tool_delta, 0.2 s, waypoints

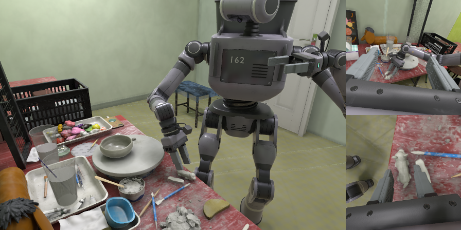R 41 531 744, 33 90 -27, -57 -3 -82, 40. L 364 172 812, -99 8 -14, -14 -2 99, 94. Camera 586, 0 41 91, 100 -1 0

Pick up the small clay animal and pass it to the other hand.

R491500517500500499499 L500500500
